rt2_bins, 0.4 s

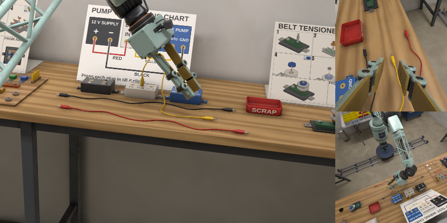R 1051 -231 101, -2 -66 -75, -92 30 -25, 36. Camera -377 -323 586, 92 10 -37, 14 -99 7

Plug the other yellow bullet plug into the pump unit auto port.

0 124 110 102 97 162 160 203
